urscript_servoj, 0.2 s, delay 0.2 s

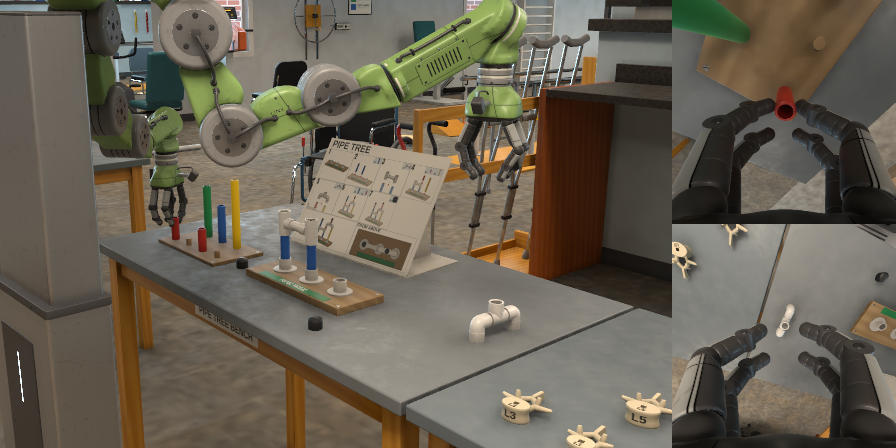R joints 32 17 81 20 105 165 -37, 504 -460 1185, 0 0 -100, -34 94 0, 33, tips 18 -25 146, 18 24 146, -18 24 146, -18 -24 146. L joints 44 10 42 41 38 -114 22, 435 537 914, 0 0 -100, -88 -47 0, 19, tips 18 18 146, 18 -17 147, -18 -18 147, -18 18 147. Torso joints 840. Base. Camera -622 -1326 1467, 64 72 -26, 75 -66 0
servoj([0.5578, 0.2984, 1.4120, 0.3572, 1.8285, 2.8809, -0.6526]) # right
rq_move(189) # right
set_thumb([0.018, -0.025, 0.146]) # right
set_index([0.018, 0.024, 0.146]) # right
set_middle([-0.018, 0.024, 0.146]) # right
set_ring([-0.018, -0.024, 0.146]) # right
servoj([0.7672, 0.1720, 0.7385, 0.7154, 0.6593, -1.9905, 0.3768]) # left
rq_move(216) # left
set_thumb([0.018, 0.018, 0.146]) # left
set_index([0.018, -0.017, 0.147]) # left
set_middle([-0.018, -0.018, 0.147]) # left
set_ring([-0.018, 0.018, 0.147]) # left
set_torso([0.840])
set_base([0.000, 0.000, 0.0000])

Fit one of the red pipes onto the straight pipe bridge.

set_thumb([0.018, -0.024, 0.146]) # right
set_middle([-0.018, 0.023, 0.146]) # right
set_ring([-0.018, -0.025, 0.146]) # right
rq_move(214) # left
set_thumb([0.018, 0.019, 0.146]) # left
set_index([0.018, -0.016, 0.146]) # left
set_middle([-0.018, -0.010, 0.147]) # left
set_ring([-0.018, 0.010, 0.146]) # left
set_base([0.000, 0.000, 0.0002])
